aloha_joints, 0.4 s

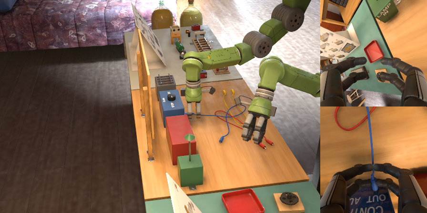R joints -18 27 19 48 141 116 78, 585 -39 29, -1 -1 -100, 15 99 -1, 0, tips 18 -7 131, 18 6 131, -18 11 129, -18 -11 129. L joints 12 -33 59 91 10 -105 74, 474 380 172, 38 48 -79, -40 -68 -61, 28, tips 18 22 131, 18 -22 131, -18 -22 131, -18 22 131. Torso joints 750. Base. Camera 853 1419 970, -7 -85 -51, -99 12 -5
[0.202, -0.572, 1.037, 1.590, 0.173, -1.840, 1.292, 0.22, 0.018, 0.022, 0.131, 0.018, -0.022, 0.131, -0.018, -0.022, 0.131, -0.018, 0.022, 0.131, -0.306, 0.477, 0.328, 0.837, 2.462, 2.025, 1.354, 0.00, 0.018, -0.007, 0.131, 0.018, 0.006, 0.131, -0.018, 0.011, 0.129, -0.018, -0.011, 0.129, 0.750, 0.000, 0.000, 0.000]

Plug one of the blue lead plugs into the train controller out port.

[0.201, -0.563, 1.036, 1.580, 0.172, -1.840, 1.294, 0.22, 0.018, 0.023, 0.131, 0.018, -0.023, 0.131, -0.018, -0.023, 0.131, -0.018, 0.023, 0.131, -0.298, 0.544, 0.289, 0.786, 2.485, 1.982, 1.370, 0.00, 0.018, 0.010, 0.117, 0.018, -0.020, 0.110, -0.018, -0.013, 0.113, -0.018, 0.013, 0.113, 0.749, 0.000, 0.000, 0.000]
